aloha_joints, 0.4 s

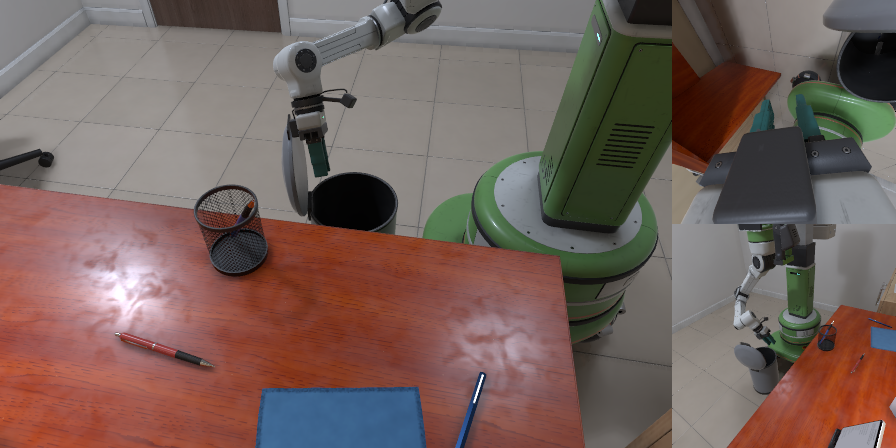R joints 99 49 -134 125 -117 80 -149, 467 91 596, -26 44 -86, 11 -87 -48, 34. Torso joints 265. Camera 245 859 1278, 17 -66 -73, -98 -21 -4
[1.727, 0.856, -2.333, 2.188, -2.038, 1.399, -2.593, 0.36, 0.265]

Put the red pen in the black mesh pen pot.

[1.498, 0.651, -2.088, 2.168, -1.887, 1.596, -2.485, 0.36, 0.265]
